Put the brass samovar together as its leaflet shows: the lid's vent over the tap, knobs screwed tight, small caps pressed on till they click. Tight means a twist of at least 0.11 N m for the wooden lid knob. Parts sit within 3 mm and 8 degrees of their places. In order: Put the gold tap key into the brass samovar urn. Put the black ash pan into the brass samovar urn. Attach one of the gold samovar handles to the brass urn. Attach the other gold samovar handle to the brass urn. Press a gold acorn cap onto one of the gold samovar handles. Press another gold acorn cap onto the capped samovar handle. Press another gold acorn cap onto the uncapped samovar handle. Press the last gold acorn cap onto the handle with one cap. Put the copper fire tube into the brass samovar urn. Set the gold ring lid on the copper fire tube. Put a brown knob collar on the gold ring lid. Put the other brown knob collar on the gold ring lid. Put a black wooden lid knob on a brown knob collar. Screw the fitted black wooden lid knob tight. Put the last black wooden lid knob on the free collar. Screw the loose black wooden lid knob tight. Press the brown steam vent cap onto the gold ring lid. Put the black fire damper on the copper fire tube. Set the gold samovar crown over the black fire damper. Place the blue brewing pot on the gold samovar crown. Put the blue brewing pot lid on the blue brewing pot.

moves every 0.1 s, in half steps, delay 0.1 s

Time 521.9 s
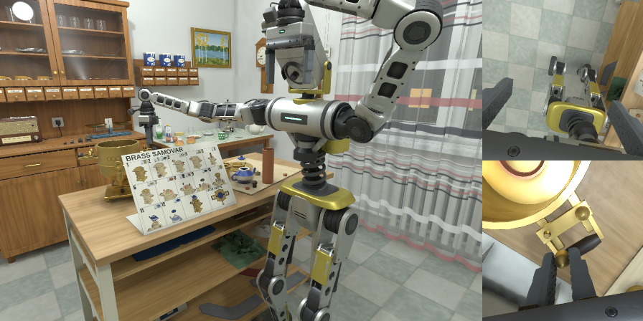C515 R391567579500600500500500600016e459533590 L528500437500600500438500579110e593469417

R476522481
R482524486
R490516493
hold
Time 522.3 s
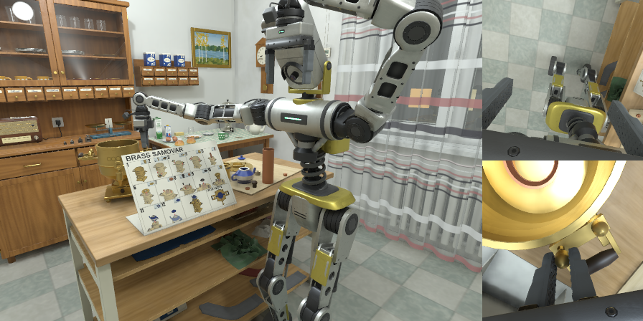C515 R387571576500600500500500600016e456534586 L528500437500600500438500579110e593469417

hold
hold
R502500501
R503504499
R501506498
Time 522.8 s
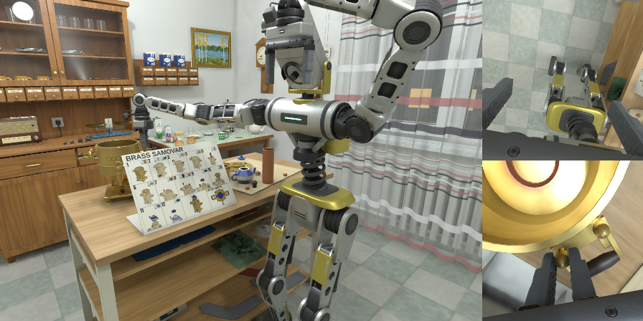C515 R387571576500600500500500600016e456535585 L528500437500600500438500579110e593469417

R500508500
R500508500
R500508500
hold
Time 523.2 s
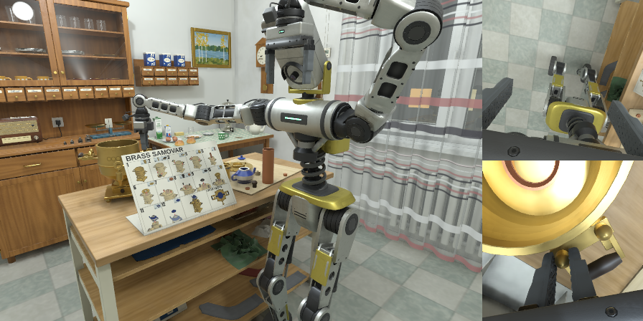C515 R387573576500600500500500600016e456535586 L528500437500600500438500579110e593469417

hold
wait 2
R500504500
R500508500
R500510500
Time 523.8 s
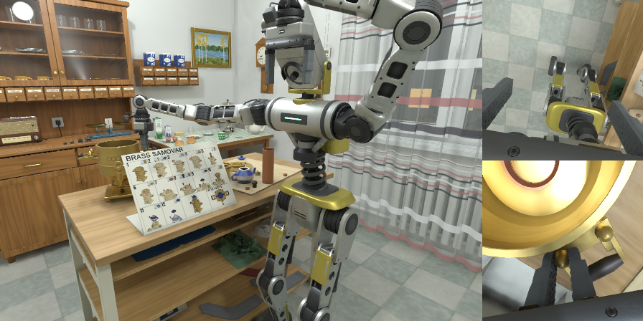C515 R387574576500600500500500600016e456536586 L528500437500600500438500579110e593469417

R500512500
R500518500
R502522501
R502524501
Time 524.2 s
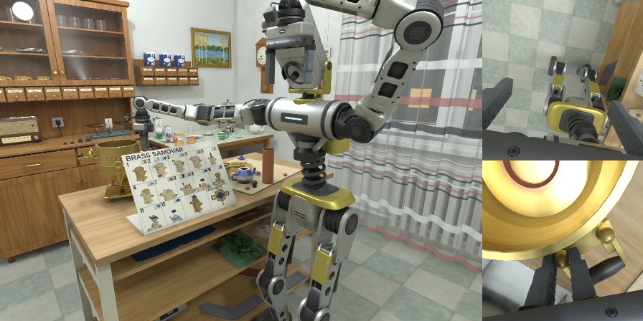C515 R387575576499600500500500600016e456536586 L528500437500600500438500579110e593469417

R500522500
hold
hold
R500514500
R500506500
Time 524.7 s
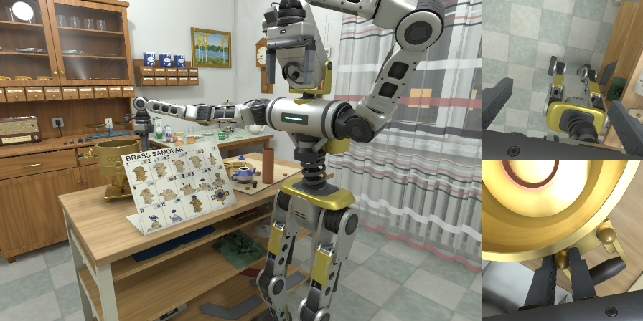C515 R387575576499600500500500600016e457536586 L528500436500600500438500579110e593469417

R500500500
R500498500
R500496500
R500494500
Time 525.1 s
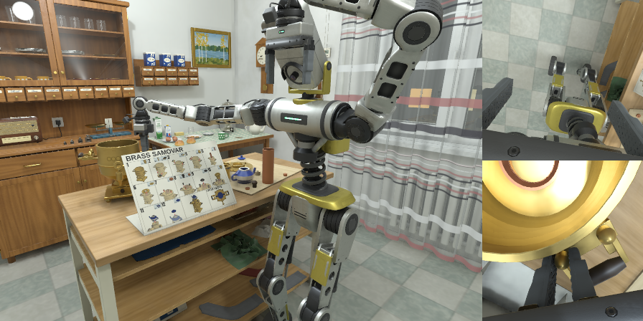C515 R387575576500600500500500600016e456536586 L528500437500600500438500579110e593469417

hold
hold
hold
R500494500500500500512
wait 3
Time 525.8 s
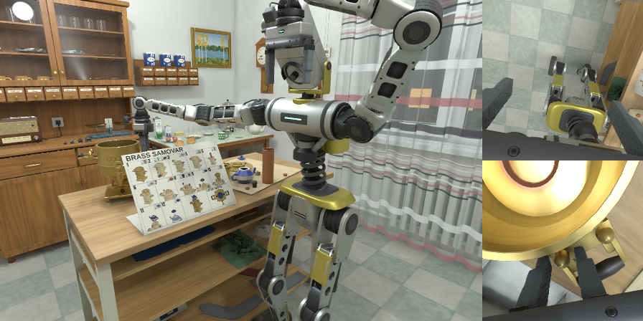C515 R387575576500600500500500600028e456536586 L528499437500600500438500579110e593469417

R500498500
R500482500
R504464495499498502500
R513450480500490504500
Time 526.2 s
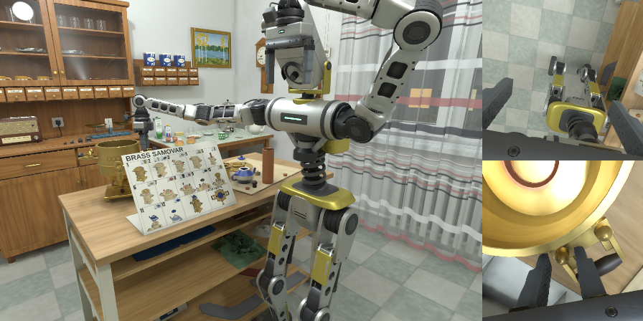C515 R387572576500600500500500600028e456535585 L528500437500600500438500579110e593469417

R522446459499480506500
R535460434500470509500
R547478416499462513540
R551486407496458514540
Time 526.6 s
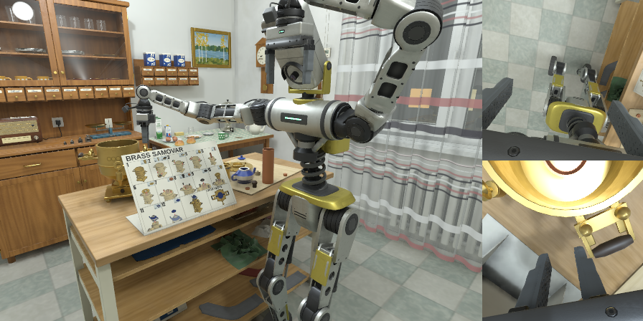C515 R392563565494600500483499599028e458534589 L528500437500600500438500579110e593469417

R554484406494456513535
R552484405493456512500
R552484405493456512500e501496503
R551484402491456511500e497498497
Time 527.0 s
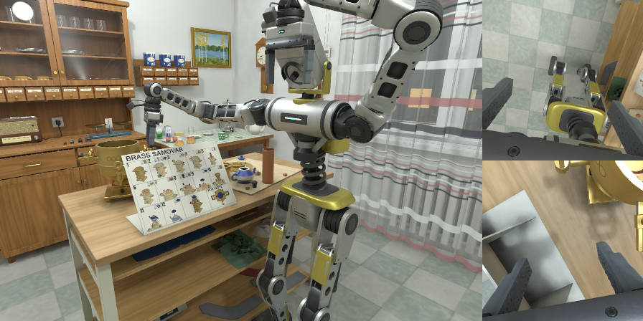C515 R403559545485599493453499588076e461535593 L528500437500600500438500579110e593469417

R552484405491458511500
R548486414490462509500
R538486427491468507500
R528490447494476504500
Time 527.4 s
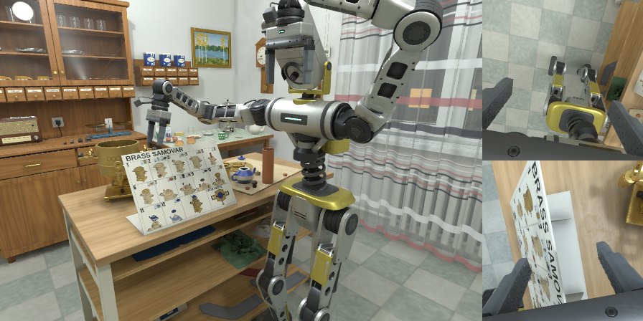C515 R414556526481596482430500571076e459535591 L528500437500600500438500579110e593469417

R520494465497484503500
R509498484
hold
hold
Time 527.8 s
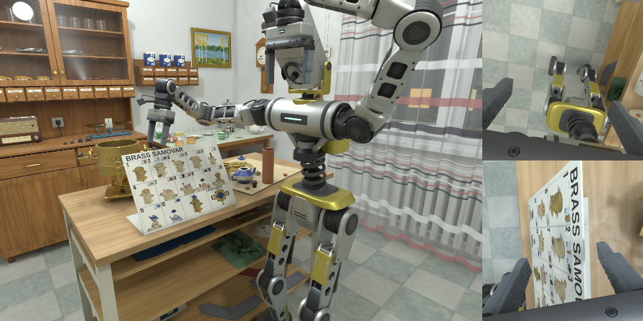C515 R417555520481596478423500564076e458536588 L528500437500600500438500579110e593469417

R500500500
hold
B497500500
B492500500
B486500500
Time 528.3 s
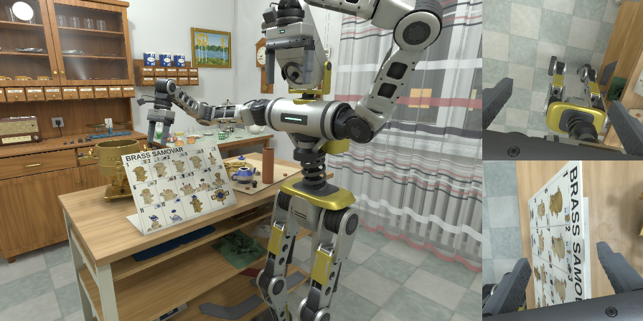C515 R417555520481596478423500564076e458536588 L528500437500600500438500579110e593469417

B479500500
B472500500
B465500500
B459500500
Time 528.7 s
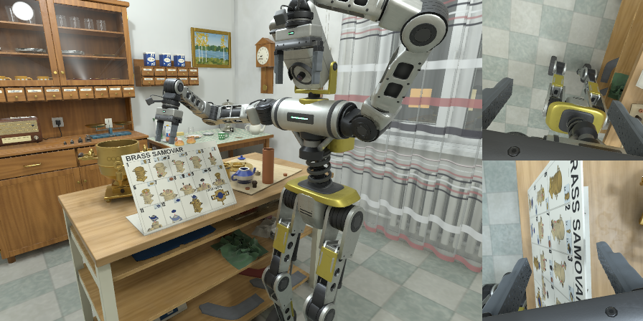C515 R427555528481596478423500564076e467536596 L537500444500600500438500579110e602469425

B454500500
B449500500
B444500500
B440500500
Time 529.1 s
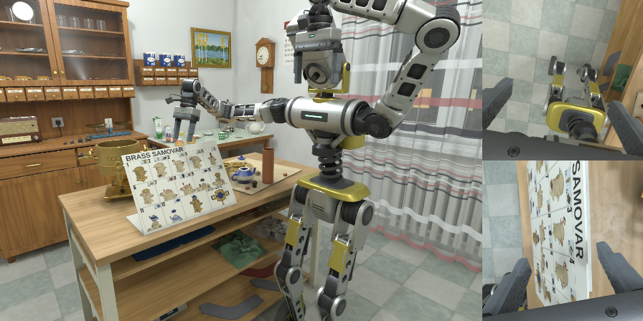C515 R441555539481596478423500564076e479536605 L552500456500600500438500579110e614469434

B436500500
B432500499
B430500499
B428500500
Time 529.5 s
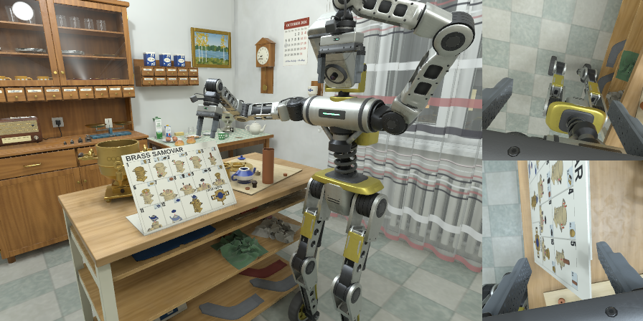C515 R463555556481596478423500564076e501536622 L574500473500600500438500579110e635469451

B427500500
B426500500
B426500500
B426500500
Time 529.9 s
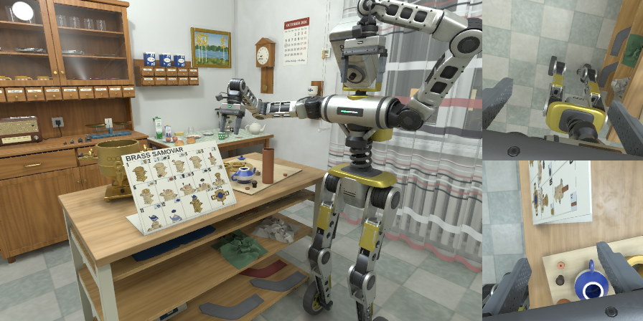C515 R487555576481596478423500564076e525536642 L598500492500600500438500579110e660469471

B427500500
B429500500
B431500500
B435500500
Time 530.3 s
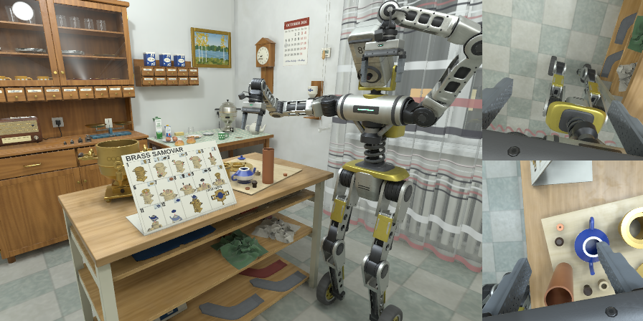C515 R512555595481596478423500564076e549536661 L622500512500600500438500579110e684469490

B439500500
B443500499
B447500499
B452500500
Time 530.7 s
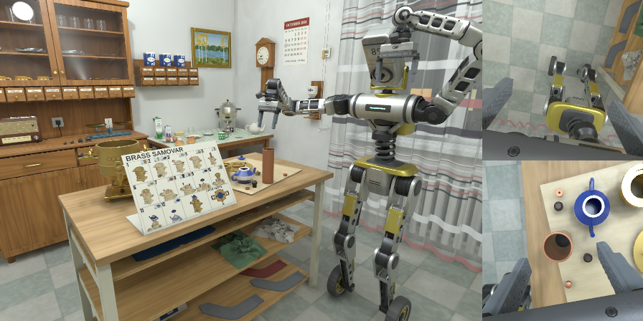C515 R532555611481596478423500564076e570536678 L642500528500600500438500579110e705469506

B458500500
B464500500
B470500500
B476500500
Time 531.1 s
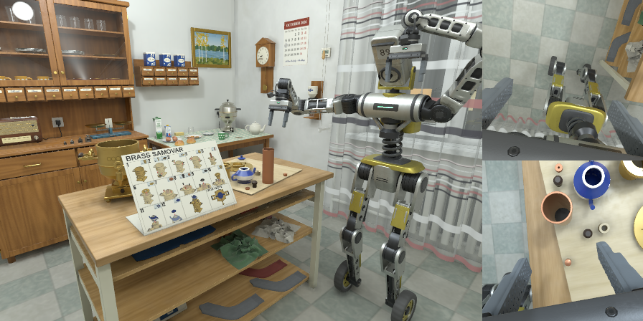C515 R545555622481596478423500564076e585536689 L656500538500600500438500579110e719469518

B483500500
B490500500
hold
hold
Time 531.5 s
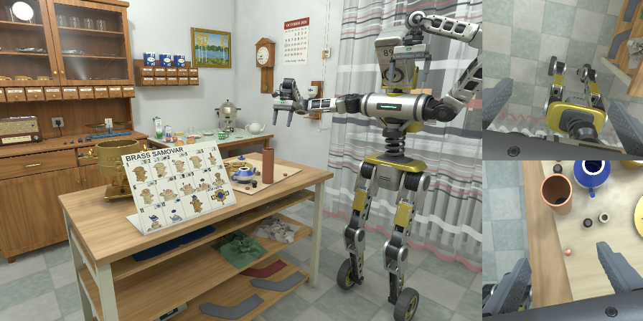C515 R551555626481596478423500564076e591536694 L661499543500600500438500579110e726469523

R492516492
R484532487
R477548482
R475556478500498500500
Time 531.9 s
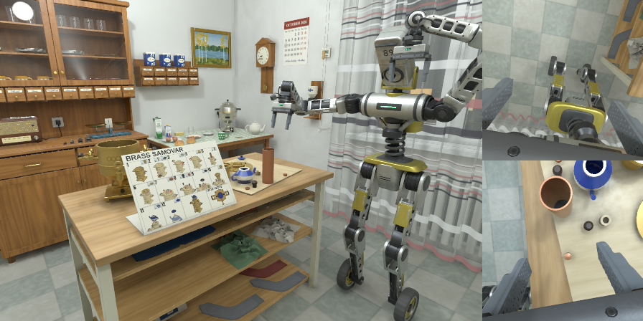C515 R547561623481596478423500564076e590538692 L661500542500600500438500579110e726469523

R481554483
R489540491
R496522498
hold
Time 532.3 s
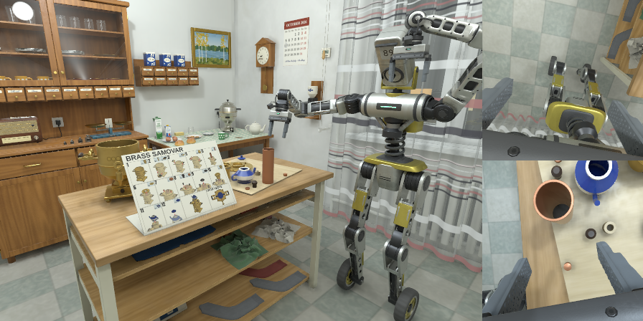C515 R545569621482596478423500564076e590541691 L661500542500600500438500579110e726469523

hold
hold
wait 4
R491506490
R480512476
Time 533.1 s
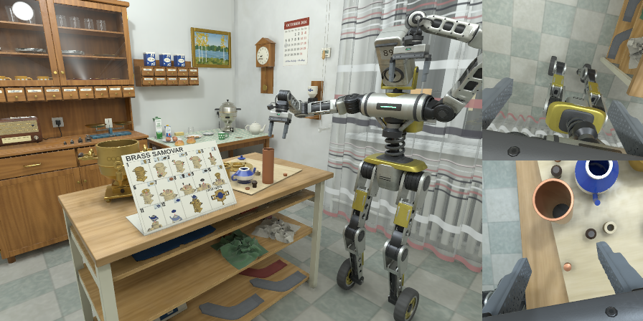C515 R545570621481596478423500564076e590541692 L661500542500600500438500579110e726469523

R464522456
R457528444
R456534442
R461538450
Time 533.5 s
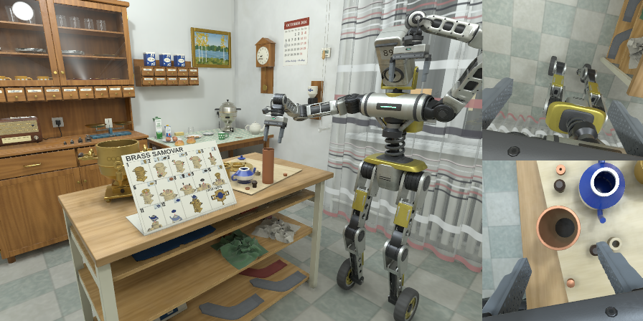C515 R536576610482596478423500564076e585545678 L661500542500600500438500579110e726469523

R476544470
R490550489
R497546501
R500536500
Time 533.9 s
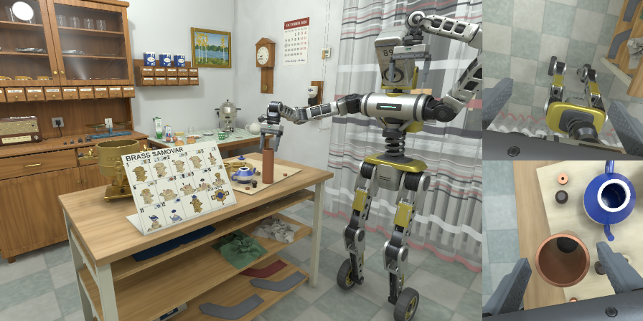C515 R532584606482596478423500564076e585548674 L661500542500600500438500579110e726469523

R500520500
R500510500
R500502500
hold
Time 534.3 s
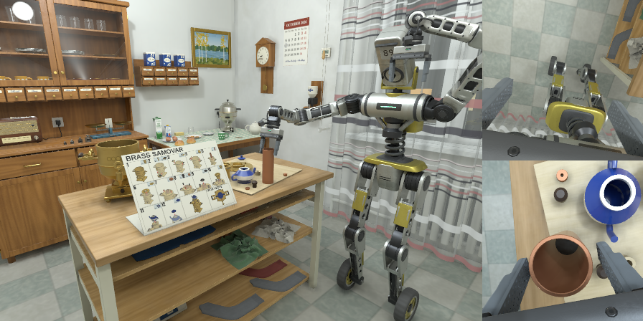C515 R532588606482596478423500564076e585550675 L661500542500600500438500579110e726469523

R500500500500500500460
R500500500500500500460
R500500500500500500460
R500500500500500500490
R500500500500500500490
R500500500500500500490
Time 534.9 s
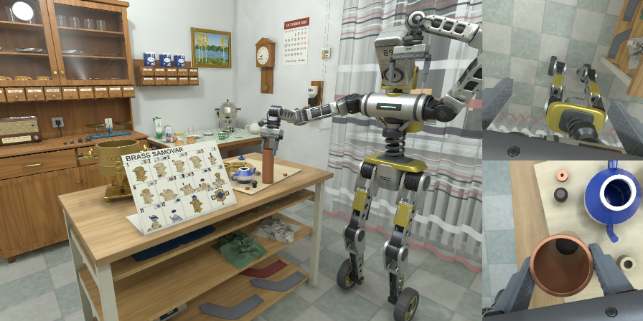C515 R532588606481596478423500564060e585550675 L661500542500600500438500579110e726469523

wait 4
R500484500
R499464502
R498438504
R499422513498504499500
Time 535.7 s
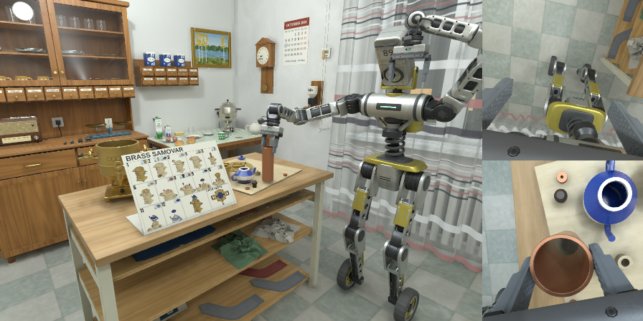C515 R532584607482596478423500564060e585549674 L661500542500600500438500579110e726469523

R496414535497520501500
R492418560499538502500e502464531
R491426577500550500500e507466540
R489434585500554500500e507468538
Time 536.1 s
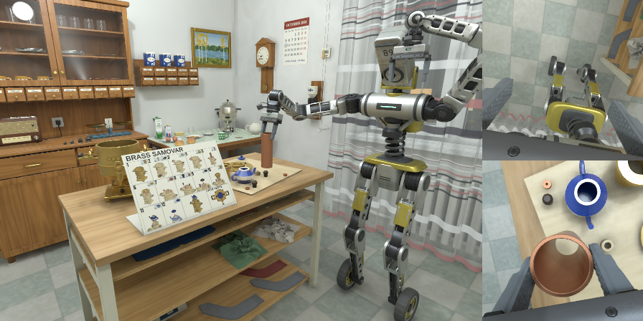C515 R531567616478596481436500577060e584543677 L661500542500600500438500579110e726469523

R489438587500554500500
R488438588500552500500
R490438589500552500500
R490438589500554500500
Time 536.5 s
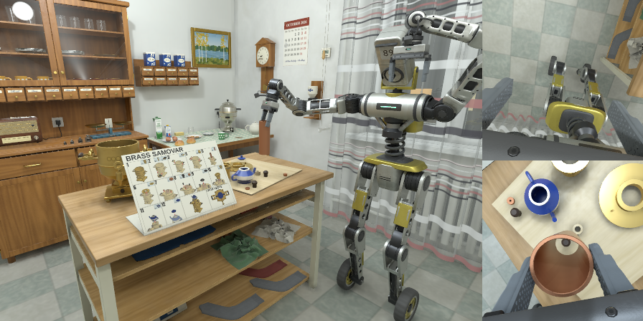C515 R529554634473596491471500596060e586537685 L661500542500600500438500579110e726469523

R490438587500554500500
R490438587502552501500e507468518
R491440586501550503500e510456522 Le498500499
R493442582499548502500e516444524
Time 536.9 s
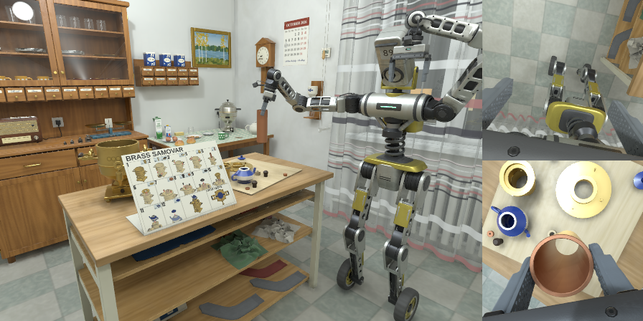C515 R527540655471596504514500599060e588529690 L661500542500600500438500579110e726469523

R494444580500548500500e515440520
R493444577500546500500e517438516
R494446574499544502500e515442511
R495448567499542502500e514444504
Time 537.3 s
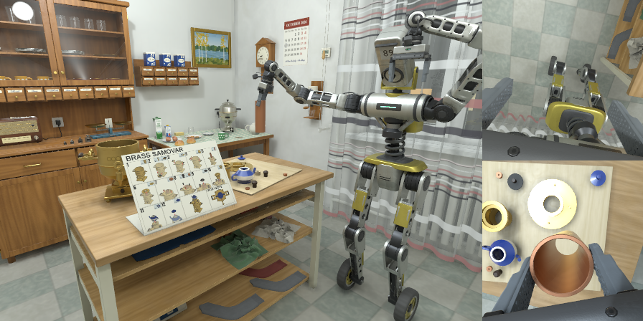C515 R525530670475596513543500590060e591519693 L661500542500600500438500579110e725469523

R497456557501534503500e511454500
R497464542501526503500e508466497
R498478525500516500500e506478496
R500488509500506500500
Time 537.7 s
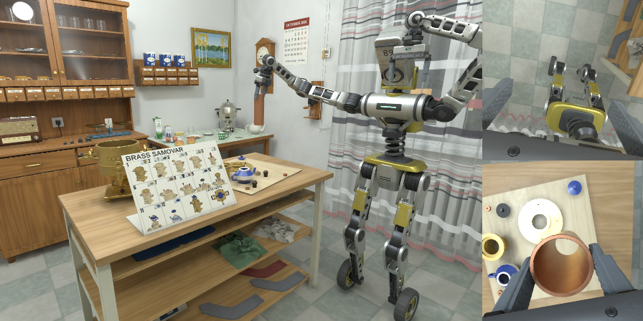C515 R524522681477596518563500578060e593510694 L661500542500600500438500579110e725469523

hold
hold
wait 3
R501500498
hold
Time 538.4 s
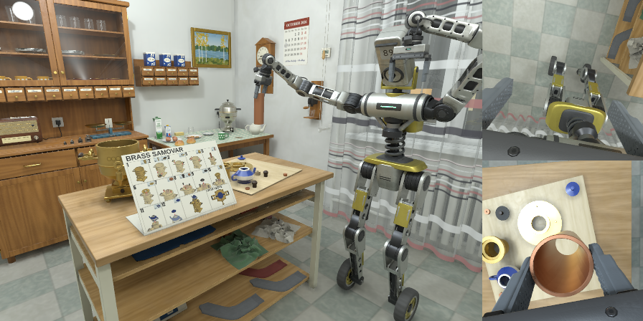C515 R525522682478596519564500577060e593508693 L661500542500600500438500579110e726469523

hold
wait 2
B505500500
B511500500
B518500500
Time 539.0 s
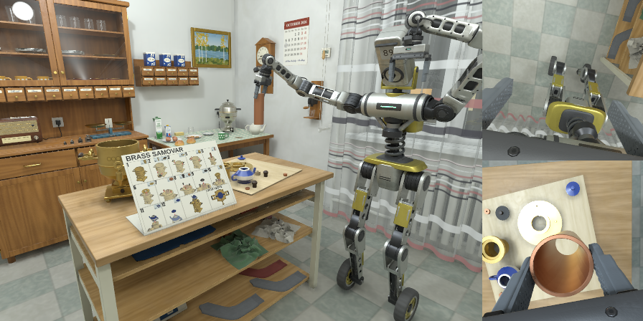C515 R524522682478596518564500577060e593509693 L661499542500600500438500579110e725469522

B523500500
B529500499
B535500499
B540500499
